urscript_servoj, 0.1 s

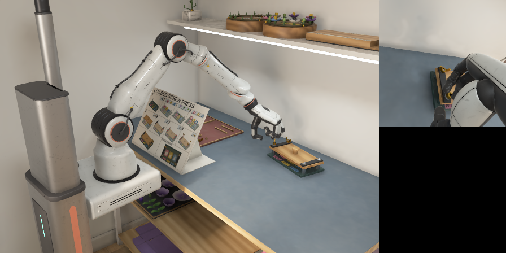R joints 6 40 89 -63 36 74, 774 -151 69, 3 -3 -100, 68 -73 4, 19, tips 24 37 155, 24 93 155, 9 62 105, -14 57 94, -31 56 85. Torso joints 533. Base. Camera -556 -1075 799, 62 68 -38, 74 -68 -1
servoj([0.1035, 0.6928, 1.5495, -1.0922, 0.6246, 1.2882])
rq_move(219)
set_thumb([0.024, 0.037, 0.155])
set_index([0.024, 0.093, 0.155])
set_middle([0.009, 0.062, 0.105])
set_ring([-0.014, 0.057, 0.094])
set_little([-0.031, 0.056, 0.085])
set_torso([0.533])
set_base([0.000, 0.000, 0.0000])

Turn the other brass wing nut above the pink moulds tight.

servoj([0.1295, 0.7160, 1.5139, -1.0690, 0.6154, 1.2503])
rq_move(217)
set_thumb([0.023, 0.036, 0.156])
set_index([0.024, 0.096, 0.156])
set_little([-0.030, 0.056, 0.085])
set_base([0.000, 0.000, -0.0004])
